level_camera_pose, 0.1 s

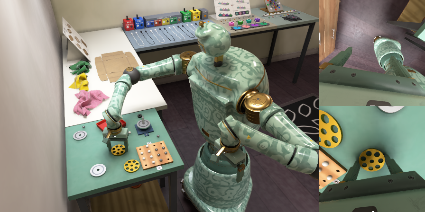R -235 910 901, 0 100 0, -100 0 9, 71. L 232 788 662, 7 100 4, -50 0 87, 110. Base. Camera 924, -2 59 81, 100 4 0
R441727475500600500400500509071 L558697416507600504450500587110 B500500500

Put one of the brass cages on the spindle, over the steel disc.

R441727475500600500400500509061
